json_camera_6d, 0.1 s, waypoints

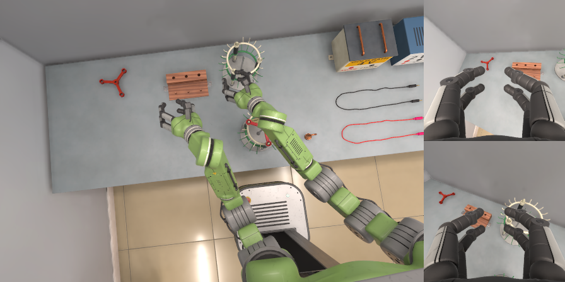R 75 -218 1077, -44 -63 64, 83 -55 3, 36, tips 18 -26 147, 18 26 147, -18 26 146, -18 -26 147. L -130 -106 975, -49 -55 68, 87 -28 40, 34, tips 18 25 147, 18 -25 147, -18 -26 146, -18 27 146. Base. Camera 1345, -2 -11 -99
{"right": {"position": [0.075, -0.218, 1.077], "rotation": [-0.335, -0.548, -0.766, 0.835, -0.550, 0.028], "gripper": 0.036, "thumb": [0.018, -0.026, 0.147], "index": [0.018, 0.026, 0.147], "middle": [-0.018, 0.026, 0.146], "ring": [-0.018, -0.026, 0.147]}, "left": {"position": [-0.130, -0.106, 0.975], "rotation": [0.027, -0.789, -0.614, 0.871, -0.283, 0.401], "gripper": 0.034, "thumb": [0.018, 0.025, 0.147], "index": [0.018, -0.025, 0.147], "middle": [-0.018, -0.026, 0.146], "ring": [-0.018, 0.027, 0.146]}, "base": [0.000, 0.000, 0.000]}

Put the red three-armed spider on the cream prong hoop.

{"right": {"position": [0.074, -0.218, 1.079], "rotation": [-0.338, -0.548, -0.765, 0.835, -0.550, 0.025], "gripper": 0.036, "thumb": [0.018, -0.026, 0.147], "index": [0.018, 0.026, 0.147], "middle": [-0.018, 0.026, 0.146], "ring": [-0.018, -0.026, 0.147]}, "left": {"position": [-0.134, -0.105, 0.976], "rotation": [0.023, -0.789, -0.614, 0.878, -0.278, 0.390], "gripper": 0.034, "thumb": [0.018, 0.024, 0.147], "index": [0.018, -0.024, 0.147], "middle": [-0.018, -0.025, 0.147], "ring": [-0.018, 0.027, 0.146]}, "base": [0.004, 0.014, 0.000]}
